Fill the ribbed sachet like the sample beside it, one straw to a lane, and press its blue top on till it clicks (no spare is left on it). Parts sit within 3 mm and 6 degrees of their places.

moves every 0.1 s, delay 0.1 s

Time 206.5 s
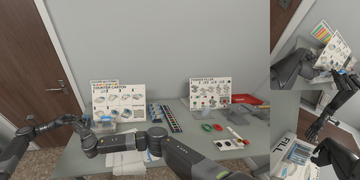C533 R419624345495521598401488498002t515534625i516559626m506544574r490540566l478539559e523605301 L394630350598518510513486402030t515476625i521431626m504431625r488430622l473428609e384609252

R522480498487503513500e520500508
R528477502485505514500e524497511
R535476505485506514500e528498510
R542476508485508514500e532499509
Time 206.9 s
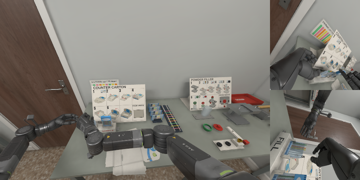C533 R427617345495536593404472506002t515534625i516559626m506544574r490540566l479539560e531605304 L394629350598518510513486402030t515476625i521431626m504431625r488430622l473428609e384609252

R547477511486509513500e536501506
R552480514486510512500e538502504
R555482515487510512500e541502502
R558486516487510511500
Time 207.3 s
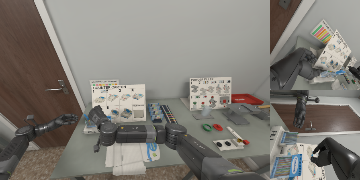C533 R445610349497553585412459523002t515534625i516559626m506544574r490540566l479539560e544605307 L394629350598518510513486402030t515476625i521431626m504431625r488430622l473428609e384609252

R559488517487510511500
R558491518488510511500
R558494518489511510500e543499493
R559497518489511510500e544497492
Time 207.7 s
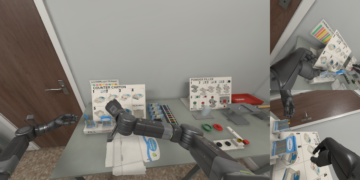C533 R467606355499566575423451541002t515534625i516559626m506544574r490540566l479539560e561606306 L394629350598518510513486402030t515476625i521431626m504431625r488430622l473428609e384609252

R559499518488510510500e544495490
R559502518488510510500e544496487
R558503519489510510500e543494485
R558505519489510510500
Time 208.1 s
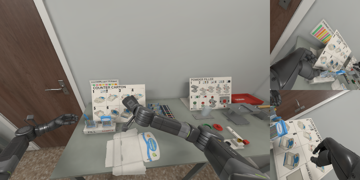C533 R489607362499576565436450558002t515534625i516559626m506544574r490540566l479539560e578604302 L394629350598518510513486402030t515476625i521431626m504431625r488430622l473428609e383609252

R558507519488509510500
R558509519488509510500
R558511520488509509500
R558513521487510509500
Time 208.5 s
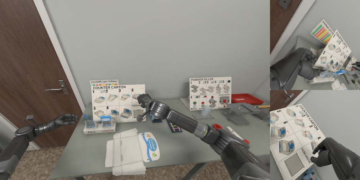C533 R511610368495585552451452573002t515534625i516559626m506544574r490540566l479539560e594601295 L394629350598518510513486402030t515476625i521431626m504431625r488430622l473428609e383609252

R557514521487510509500e529484484
R555516521487510509500
R555517521487509509500
R554519521486509509500
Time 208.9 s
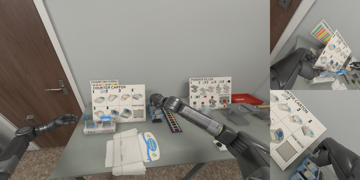C533 R532617376490592538466461586002t515534625i516559626m506544574r490540566l479539560e605596288 L394630350598518510513486402030t515476625i521431626m504431625r488430622l473428609e383609252

R554522521485510508500
R552523521485511507500
R549525521485511507500
R547527521484512506500
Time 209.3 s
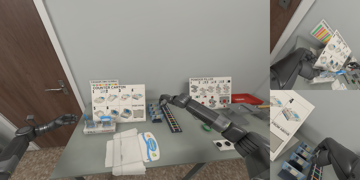C533 R549625383484596523480474594002t515534625i516559626m506544574r490540566l479539560e609592286 L394629350598518510513486402030t515476625i521431626m504431625r488430622l473428609e383609252

R542529519484512504500
R537530518485511502500
R531529515489509501500
R524529511
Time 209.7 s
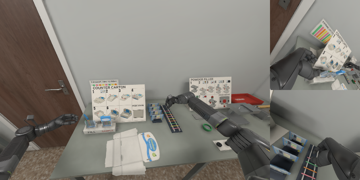C533 R567637391480598504497496600002t515534625i516559626m506544574r490540566l479539560e605592290 L394630350598518510513486402030t515476625i521431626m504431625r488430622l473428609e383609252

R516526507
R509520503
R504512501
R502505500
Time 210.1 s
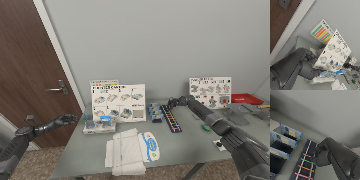C533 R573647393480598501500499600002t515534625i516559626m506544574r490540566l479539560e601595292 L394629350598518510513486402030t515476625i521431626m504431625r488430622l473428609e383609252

R500501500
hold
hold
R500499499
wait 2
